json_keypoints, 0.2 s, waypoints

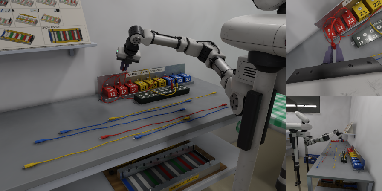R 828 205 220, 61 0 -80, -27 -94 -21, 11. Base. Camera -209 723 511, 79 -49 -36, -52 -85 0
{"arm": {"points": [755.6, 205.1, 315.3, 832.5, 219.1, 223.0, 824.1, 190.2, 216.7]}, "base": [0.0, 0.0, 0.000]}

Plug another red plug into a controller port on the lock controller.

{"arm": {"points": [751.6, 161.7, 301.4, 836.5, 169.8, 216.5, 833.3, 150.3, 213.7]}}
